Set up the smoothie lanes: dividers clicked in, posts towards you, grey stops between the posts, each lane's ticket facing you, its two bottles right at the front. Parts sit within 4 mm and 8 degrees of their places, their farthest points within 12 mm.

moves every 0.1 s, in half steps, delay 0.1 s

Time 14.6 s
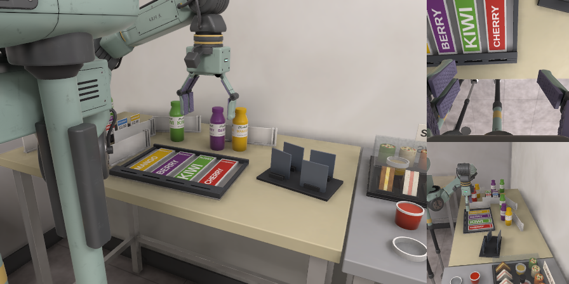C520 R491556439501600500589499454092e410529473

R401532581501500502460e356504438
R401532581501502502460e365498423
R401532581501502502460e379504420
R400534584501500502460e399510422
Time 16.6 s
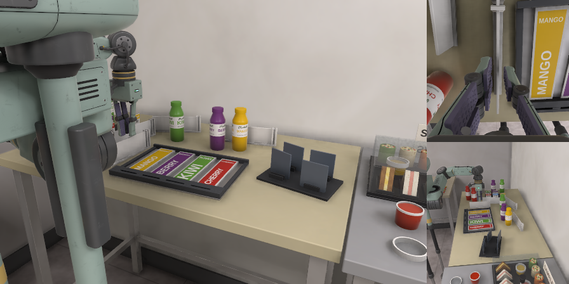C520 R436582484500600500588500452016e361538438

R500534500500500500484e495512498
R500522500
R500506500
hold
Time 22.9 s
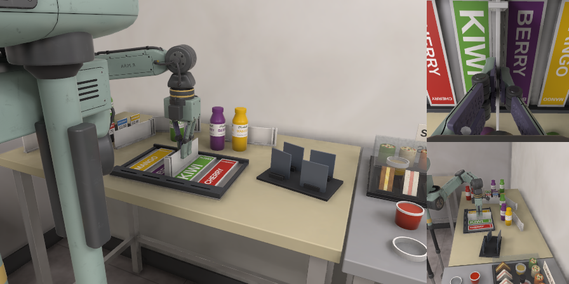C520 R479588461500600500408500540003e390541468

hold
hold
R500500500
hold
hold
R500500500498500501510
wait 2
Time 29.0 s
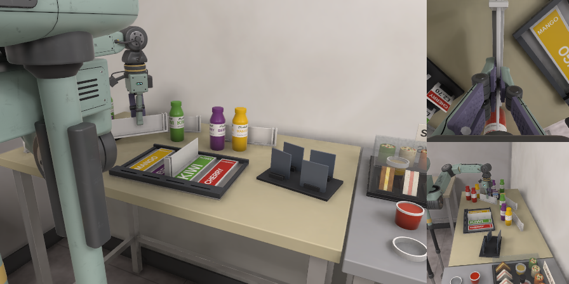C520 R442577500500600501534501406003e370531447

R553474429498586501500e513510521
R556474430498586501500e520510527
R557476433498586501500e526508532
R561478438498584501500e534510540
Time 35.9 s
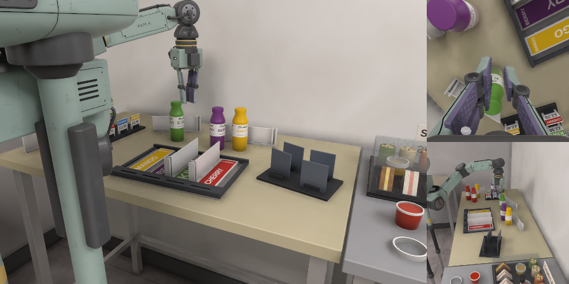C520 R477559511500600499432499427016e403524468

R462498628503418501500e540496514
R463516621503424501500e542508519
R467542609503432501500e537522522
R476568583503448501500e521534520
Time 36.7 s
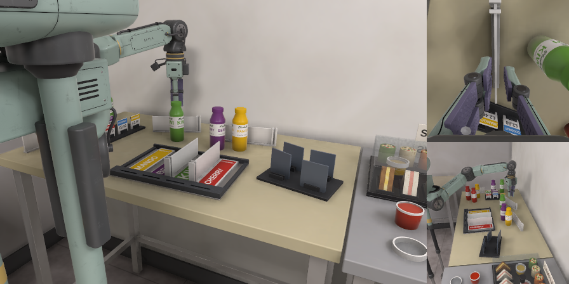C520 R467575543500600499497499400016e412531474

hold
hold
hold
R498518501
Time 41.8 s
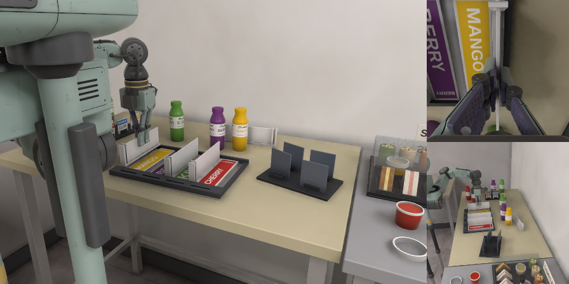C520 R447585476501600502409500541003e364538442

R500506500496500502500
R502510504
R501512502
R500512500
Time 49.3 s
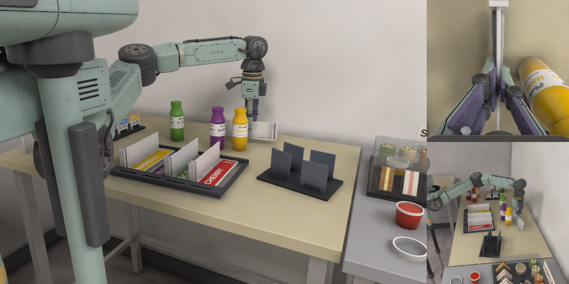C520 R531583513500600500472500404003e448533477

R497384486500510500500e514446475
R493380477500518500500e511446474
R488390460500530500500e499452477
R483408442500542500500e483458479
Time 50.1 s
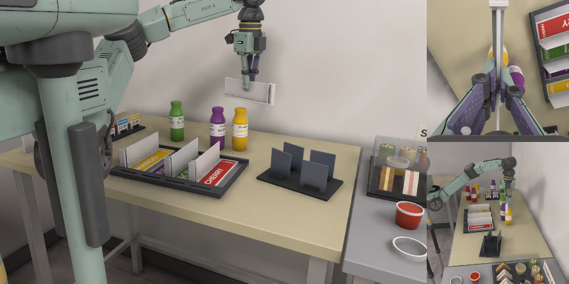C520 R524548492500600501427501432003e443516470

R465530387498586501500e447522513
R466536386496586502500e459528515
R467548388496582502500e469538519
R468560394496578502500e479546522
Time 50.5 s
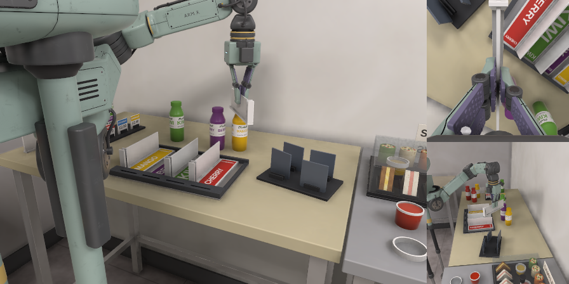C520 R517555468500600501401500487003e431519472

R470576406498570501500e486552523
R476588419498560501500e492556523
R483592442498542501500e496556521
R492582469498524501500e496546517
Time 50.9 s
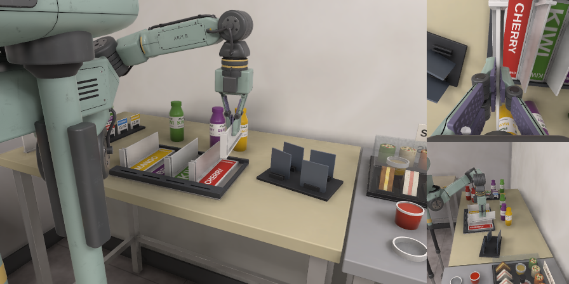C520 R511571450500600501406500534003e428529476

R497564486e498534512
R500542494497504499500e496520506
R499522498e497514503
R500506500500500500500
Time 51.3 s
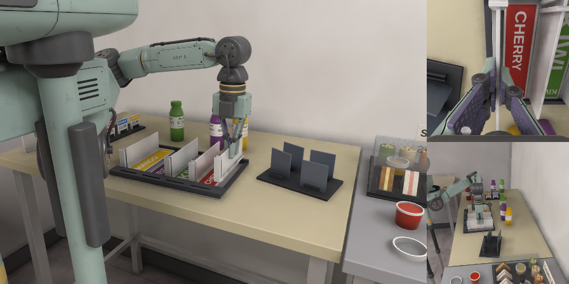C520 R511583447500600500409500541003e427537479

hold
hold
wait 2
R500498500
hold
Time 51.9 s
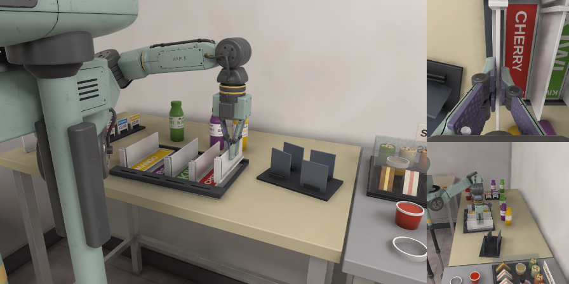C520 R511583447500600500409500541003e427537479

hold
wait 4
R501502502502500499500
R502506504504500498500
R502510504504498498500
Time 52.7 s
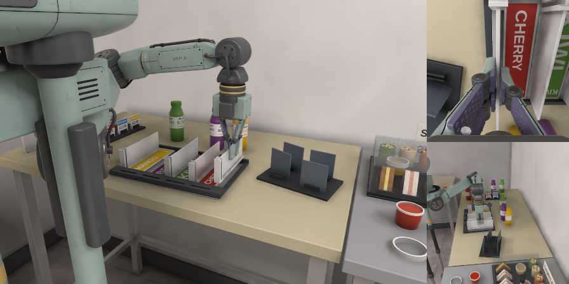C520 R511583447500600501409500541003e427537479

R501510502
R500508500
R499506498
R499504498
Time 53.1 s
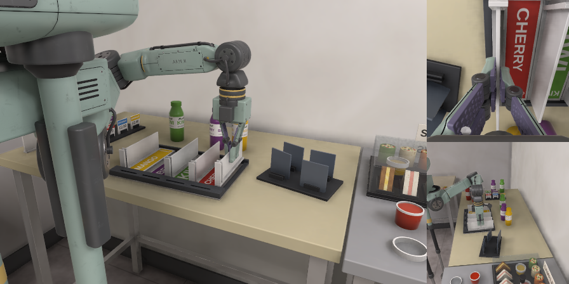C520 R511585447501600502408500540003e427538479

R500506500498500501500
R501508502494500502500
R501510502
R500512500
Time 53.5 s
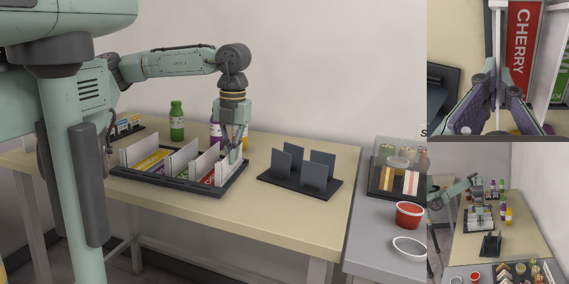C520 R511587448500600500408500540003e427539479

R500512500
R500512500
R500512500
R500516500
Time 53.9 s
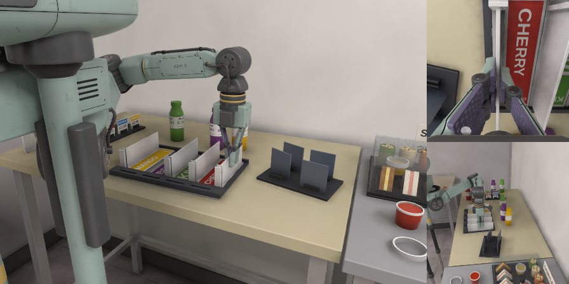C520 R511589448500600500408500540003e427540480

R500518500
R500524500e498504501
R500528500
R501502502
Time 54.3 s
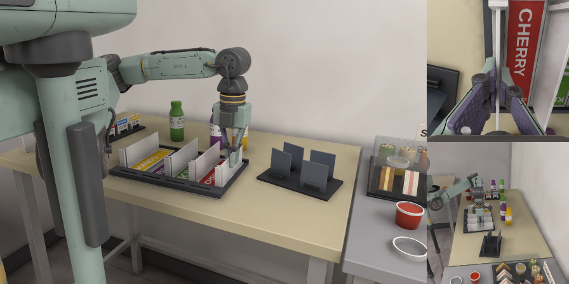C520 R511589447500600500408500540003e427540480

hold
hold
hold
hold
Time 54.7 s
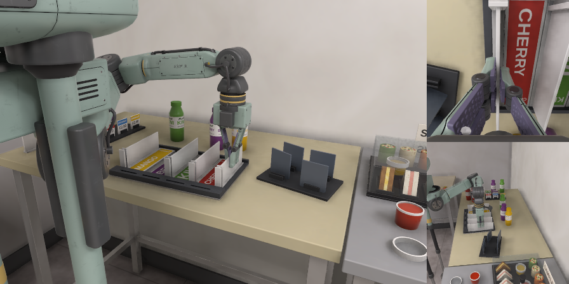C520 R511589447500600500408500540003e427540480

hold
R500502500
hold
R500500500
hold
hold
R500500500500500500510
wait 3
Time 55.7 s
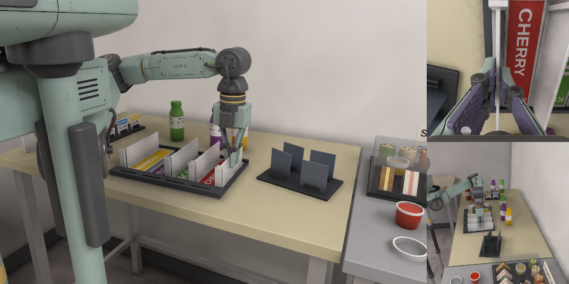C520 R511589447500600500408500540008e427540480

hold
hold
R500488500
R500466500
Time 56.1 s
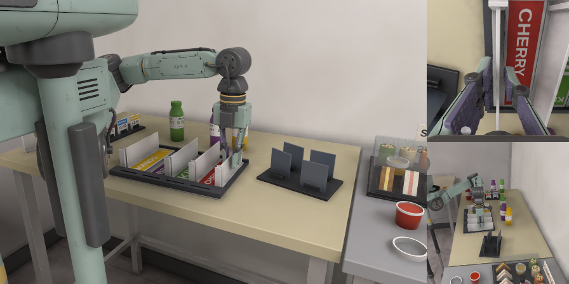C520 R511589447500600500408500540016e427540480

R489448505500494500500
R472442511500484500500
R445446525500468500500
R416452537500450500500e402474473
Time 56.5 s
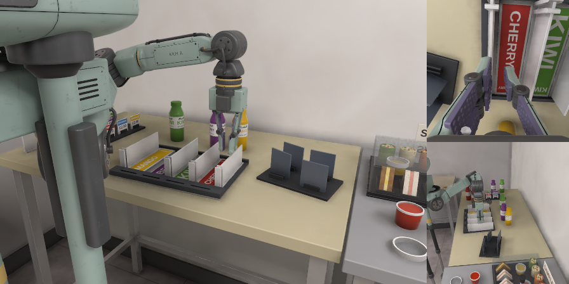C520 R507578449500600500406500533016e425537478

R395458545499438503500e381476462
R386462549499432503500e376482451
R386470549500430500500e379490441
R384474550501428502500e382492434
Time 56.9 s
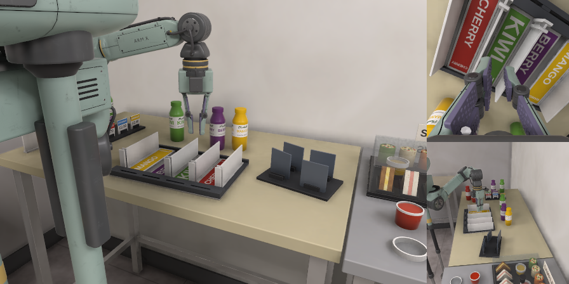C520 R482568460501600500402501481016e395532468

R383474548499430503500e395494428
R384474550499430503500e404496425
R382476550501428502500e414498421
R384478550501430502500e424480408
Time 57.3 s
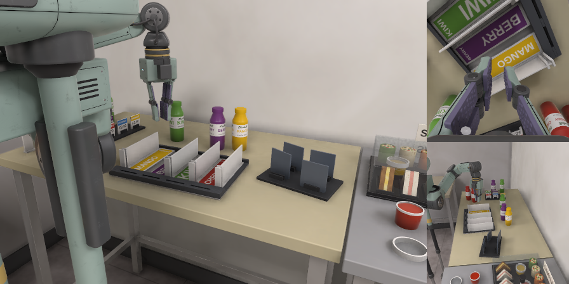C520 R460563469500600500420500440016e378532456

R385480551501430502500e434464397
R381480553501428502500e447466403
R382480550501428502500e461482421
R380484551500428500500e468490433
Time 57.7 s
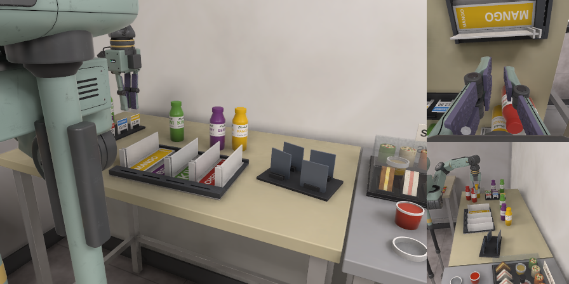C520 R436559479500600500460500408016e364527436

R384486550500430500500e477490444
R380488551501428502500e481500460
R381492553501428502500e487506473
R381496553501428502500e491502478
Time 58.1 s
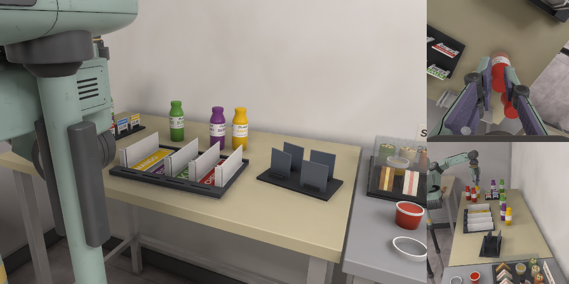C520 R408556491501600500518499402016e358526423

R383502552501428502500e497494482
R381508553501428502500e496504495
R385522551501430502500
R390536549501432502500
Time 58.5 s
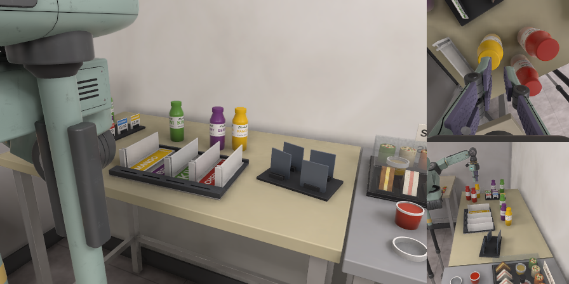C520 R383557502501600499565499424016e357527421

R402554545501440502500
R418572538501452502500e492528507
R446578526502468504500e491528504
R474568515502482504500e491524499
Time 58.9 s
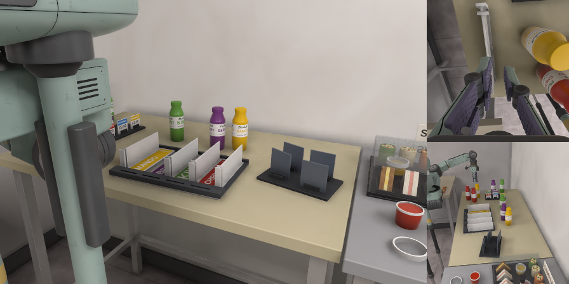C520 R366569509501600499587499450016e355531423

R492546507e493520499
R500522504
R501506502500500500500
hold
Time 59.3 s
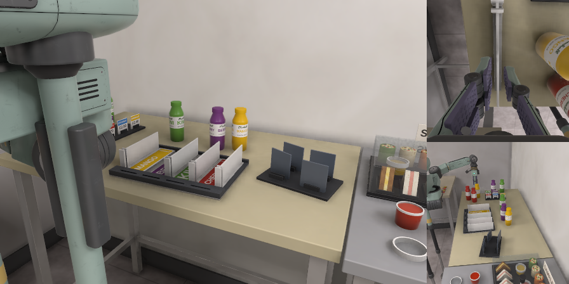C520 R364577510500600500589500455016e354535423

hold
R499516498
R498534496
R498544496
R499546498
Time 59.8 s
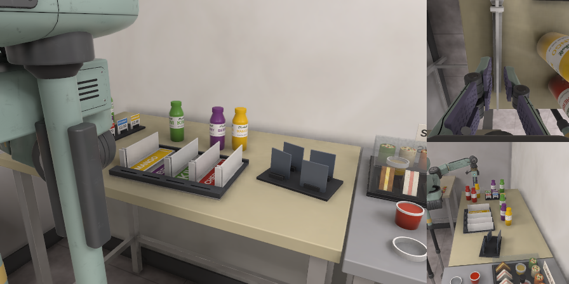C520 R364580510500600500589500455016e353537422

R500542500
R500536500500500500484e495514498
R500520500e498502494
R500506500
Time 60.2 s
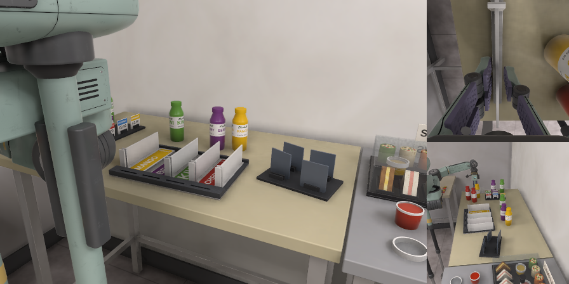C520 R364589509500600500589500455014e352542421

hold
hold
hold
hold
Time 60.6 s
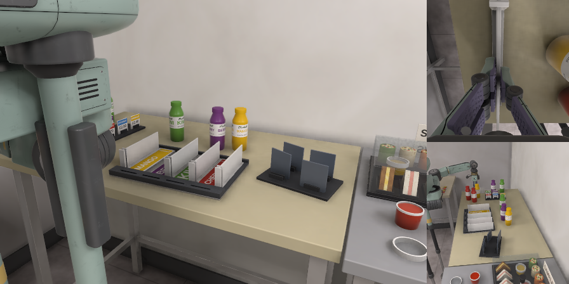C520 R364590510500600500589500455003e352542421

hold
R500496500
R502476499
R502448499
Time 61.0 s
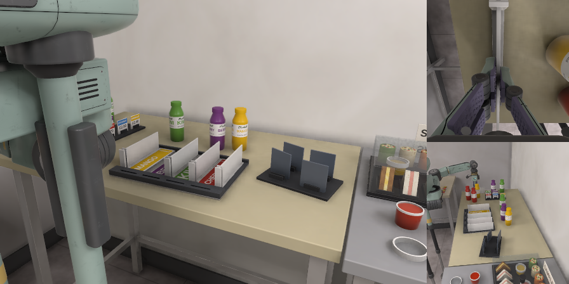C520 R364589510500600500589500455003e352542421

R506418498500506500500
R513396495500512500500e518450508
R526384489500522500500e523438504
R541382483500534500500
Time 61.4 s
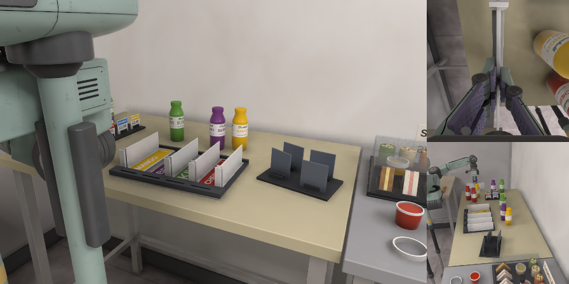C520 R365574509500600500587500451003e354535422

R561392475500554500500
R576410469500568500500
R587436464500578500500
R593458462497584499500
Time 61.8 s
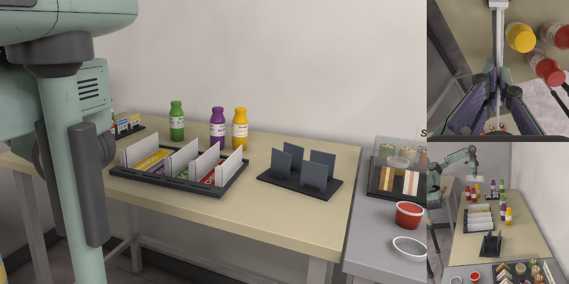C520 R379549503500600501559501420003e358525423

R598478460497588499500e503504514
R598494460497588499500e504500509
R598506460500588500500e503500507
R596514461499588498500e504500509
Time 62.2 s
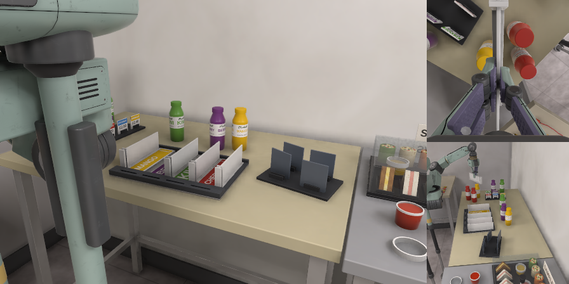C520 R397545496500600500508500400003e359525425

R596522461499586498500e505500513
R598528460499588498500e508508525
R598532460497586499500e510510530
R596534461497586499500e515502531
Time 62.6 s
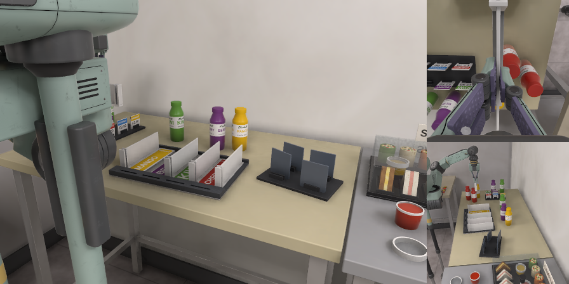C520 R417549488499600501448500415003e360525428

R598538460499588498500e519508542
R596540461499586498500e521524556
R598546460499588498500e528534568
R597552462499586498500e533512555
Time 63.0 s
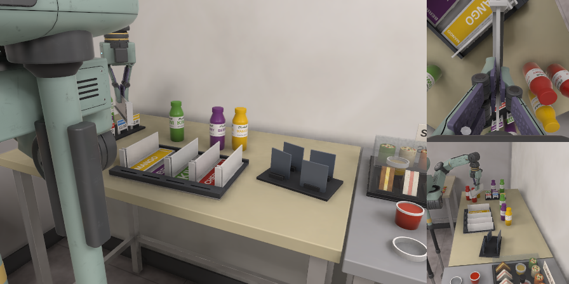C520 R437556479499600500407499463003e364527437

R594564461499584498500e537510554
R586574463499578498500e540526561
R568580472499560498500e532542558
R543574484499538498500e521542541
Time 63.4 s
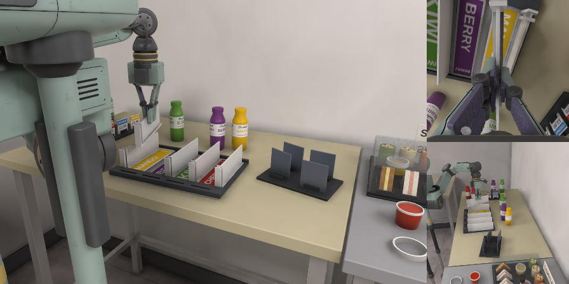C520 R459571470499600500404499528003e374533453

R522560491499520498500e509534522
R509542496500508500500
R502522499
R500508500
